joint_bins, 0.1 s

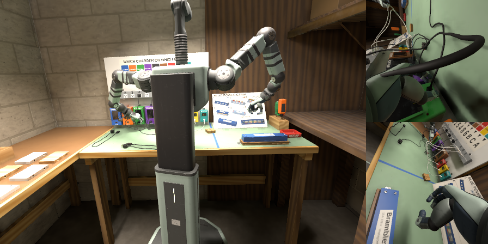R joints 152 36 -46 117 -37 -34 -104, 334 -378 173, 0 0 -100, 42 91 0, 14, tips 14 21 90, 14 58 91, 5 37 62, -9 33 55. L joints 119 64 -28 78 -57 -26 -130, 403 518 68, 57 15 -81, -25 97 1, 30, tips 12 -18 104, 21 -61 105, 6 -61 105, -8 -34 55. Torso joints 830. Base. Camera -887 -303 447, 92 31 -25, 30 -95 -5

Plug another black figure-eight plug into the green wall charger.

128 128 128 128 128 128 128 45 128 128 128 128 128 128 128 128 128 128 128 128 137 126 113 133 122 128 128 110 128 128 128 128 128 128 127 130 128 128 128 128 128 128 128 128
